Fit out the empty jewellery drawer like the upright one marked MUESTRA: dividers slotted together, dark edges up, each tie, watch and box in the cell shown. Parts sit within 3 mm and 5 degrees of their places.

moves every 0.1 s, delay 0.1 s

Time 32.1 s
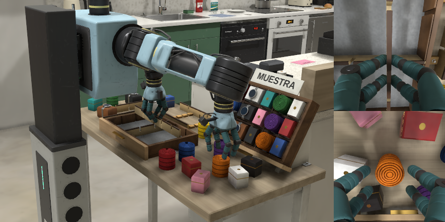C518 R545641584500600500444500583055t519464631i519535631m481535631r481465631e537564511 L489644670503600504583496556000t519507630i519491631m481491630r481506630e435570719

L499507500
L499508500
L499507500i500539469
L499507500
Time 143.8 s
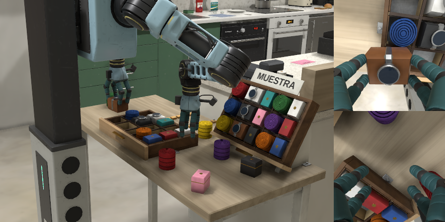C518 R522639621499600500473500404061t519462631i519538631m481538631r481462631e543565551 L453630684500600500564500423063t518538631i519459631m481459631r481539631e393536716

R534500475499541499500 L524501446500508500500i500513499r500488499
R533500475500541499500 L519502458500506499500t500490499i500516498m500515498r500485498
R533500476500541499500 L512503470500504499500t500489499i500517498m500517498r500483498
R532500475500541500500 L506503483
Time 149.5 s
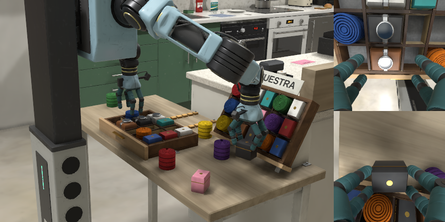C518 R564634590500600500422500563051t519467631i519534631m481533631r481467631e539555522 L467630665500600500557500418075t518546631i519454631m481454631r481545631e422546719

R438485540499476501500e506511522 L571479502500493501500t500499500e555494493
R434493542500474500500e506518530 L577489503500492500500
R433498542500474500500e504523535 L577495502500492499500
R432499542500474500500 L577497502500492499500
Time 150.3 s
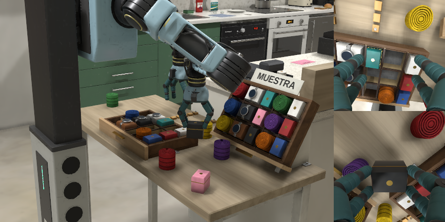C518 R523629617500600499401500512051t519467631i519534631m481533631r481467631e541566541 L516623666498600500570501429075t518545631i519454631m481454631r481545631e455546710

R432499542501474500500 L561501502501493498500
R433498542501474500500 L546502501
R433498542500474501500 L532504501501497498500
R433499542500474501500 L517504501
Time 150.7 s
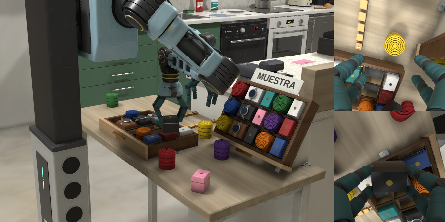C518 R502629631501600499402500482051t519467631i519534631m481533631r481467631e537573561 L535624666498600500575501434075t518545631i519454631m481454631r481545631e468547698

R434499541501475501500
R439500538501477500500
R447501532501480500500
R459502524501484500500
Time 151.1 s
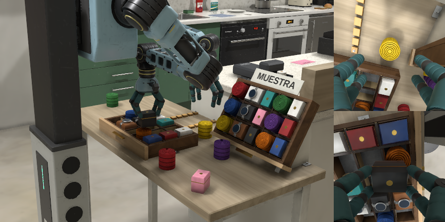C518 R481629645500600499411500455051t519467631i519534631m481533631r481467631e527575582 L539625667500600500576501435075t518545631i519454631m481454631r481545631e471548695

R471503517501489501500
R484503509501494501500 L500499499
hold
hold
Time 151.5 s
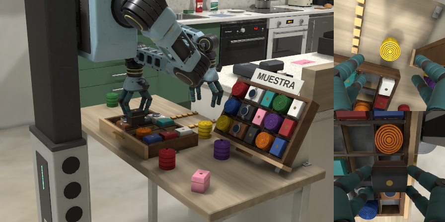C518 R472630651500600499417500444051t519467631i519534631m481533631r481467631e520575591 L539625667500600501576500435075t518545631i519454631m481454631r481545631e471548695

hold
hold
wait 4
R501506499
R501513499500499499500
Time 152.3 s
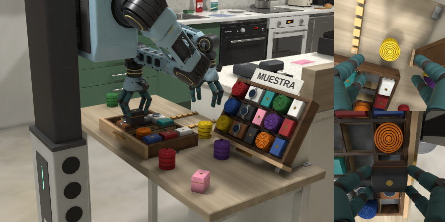C518 R471630651500600500417500444051t519467631i519534631m481533631r481467631e519575591 L539625667500600501576500435075t518545631i519454631m481454631r481545631e471548695

R500522498
R499528499
R499531499
R500529499
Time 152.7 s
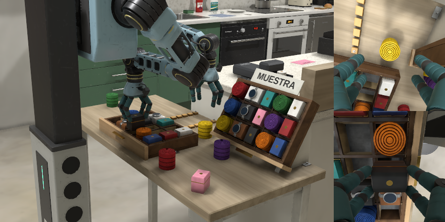C518 R472636651500600499417500443051t519467631i519534631m481533631r481467631e518576591 L539625667500600501576500435075t518545631i519454631m481454631r481545631e471548695

R500523499
R499517498
R499510499
hold
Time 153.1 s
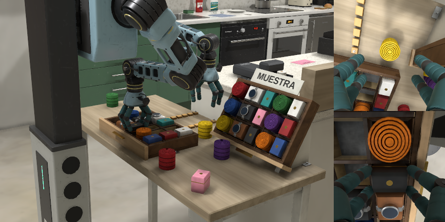C518 R472645651500600499418500443051t519467631i519534631m481533631r481467631e516578590 L539625667500600501576500435075t518545631i519454631m481454631r481545631e471548695

hold
hold
Rt500509498i500485497m500486497r500515497 Lt500494500i500506500m500506500r500494500
Rt500503500i500495500m500495500r500505500 Li500510500m500510500r500490500
Rt500499500i500501500m500501500r500499500 Lt500494500i500505500m500505500r500495500
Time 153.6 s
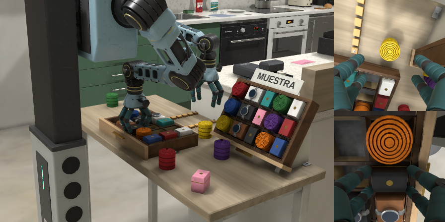C518 R472646651500600500418500443051t519467631i519534631m481534631r481467631e516578590 L539625667500600501576500435073t518544631i519455631m481455631r481545631e471548695

Rt500497500i500503500m500503500r500497500 Lt500495500i500505500m500505500r500495500
Rt500496500i500504500m500504500r500496500 Li500505500m500505500r500495500
Lt500487499i500520497m500520497r500480497
Ri500502500m500502500 Lt500495500i500508499m500508499r500492499
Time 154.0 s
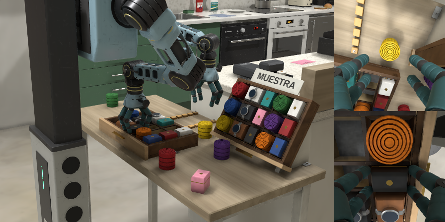C518 R472646651500600500418500443057t519464631i519537631m481536631r481464631e516578590 L539625667500600501576500435058t518537631i519462631m481463631r481537631e471548695

Lt500501500i500498500m500498500r500502500
Lt500506501m500491501r500509501
hold
hold
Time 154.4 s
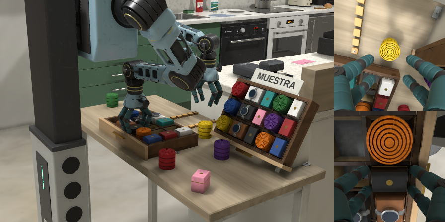C518 R472646651500600500418500443060t519462631i519538631m481538631r481462631e516578590 L539625667500600501576500435050t518534631i519468631m481468631r481532631e471548695

hold
R500498499 L499501499
R500492499 L499509499
R500484498500499500500 L499519499499499500500
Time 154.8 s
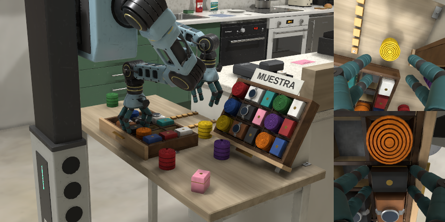C518 R472646651501600500418500443060t519462631i519538631m481538631r481462631e516578590 L539625667500600501576500435054t518536631i519465631m481465631r481535631e471548695

R504480492500495500500 L500531498
R510481483500489500500 L500538498
R519486468500480500500 L500537498
R527491455500471500500 L499529498
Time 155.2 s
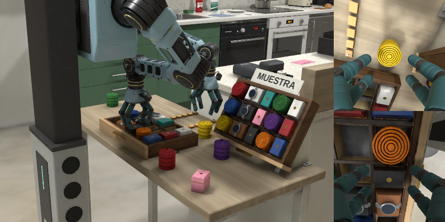C518 R473641649500600500420500440060t519462631i519538631m481538631r481462631e519577589 L539633667499600499577500436054t518536631i519465631m481465631r481535631e471552692

R532495445500465500500 L499518498
R535498441499461500500 L499508499
R536499439499460500500
R537500438499459500500
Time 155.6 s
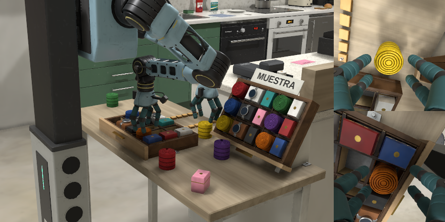C518 R484638631501600501451501413060t519462631i519538631m481538631r481462631e533573577 L539641666500600500576500436054t518536631i519465631m481465631r481535631e472556688

R537500438499459500500
R537500438498459500500e530462446
R537500438498459500500
R537500438498459500500
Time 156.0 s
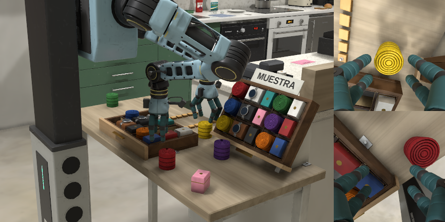C518 R496638611500600501495501400060t519462631i519538631m481538631r481462631e544563559 L539641666500600500576500436054t518536631i519465631m481465631r481535631e472556688

R537500438499459500500
R537499439499460500500
R536499440499460500500e487469426
R535499440499460500500e474474421
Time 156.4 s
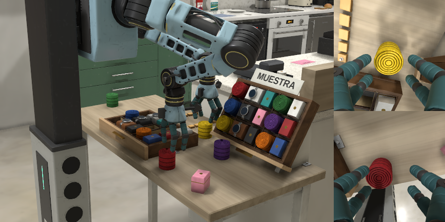C518 R508638591500600501540501408060t519462631i519538631m481538631r481462631e548549539 L539641666500600500576500436054t518536631i519465631m481465631r481535631e472556688

R535500440499460500500e464476423
R535501440499460500500e460473431
R532502446499464499500e462475446
R527504453499468499500
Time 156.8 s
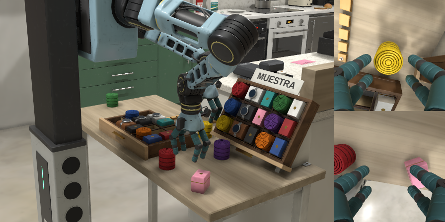C518 R520639571499600500576501435060t519462631i519538631m481538631r481462631e538541513 L539641666500600500576500436054t518536631i519465631m481465631r481535631e472556688

R521505465499476499500
R514506476499483500500
R508505487500491500500
hold
